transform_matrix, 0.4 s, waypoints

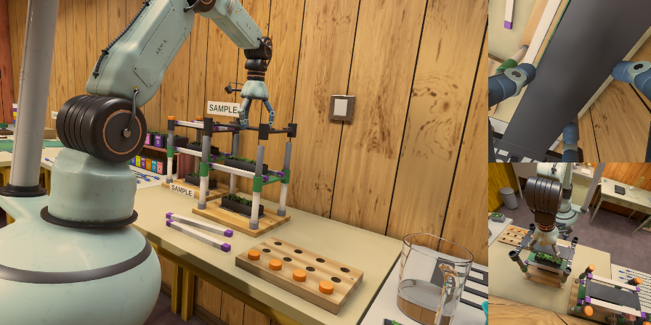R 523 61 329, 0 0 -100, 100 0 0, 83, tips 0 -44 147, 44 27 147, -45 27 146. Base. Camera -312 -557 401, 78 60 -19, 62 -78 8
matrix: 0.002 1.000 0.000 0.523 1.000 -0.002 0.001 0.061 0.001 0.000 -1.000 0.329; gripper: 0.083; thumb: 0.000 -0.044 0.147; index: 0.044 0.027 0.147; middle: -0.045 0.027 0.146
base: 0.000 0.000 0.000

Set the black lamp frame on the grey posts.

matrix: 0.001 1.000 -0.001 0.521 1.000 -0.001 0.005 0.064 0.005 -0.001 -1.000 0.323; gripper: 0.068; thumb: 0.000 -0.024 0.142; index: 0.039 0.016 0.146; middle: -0.038 0.013 0.144
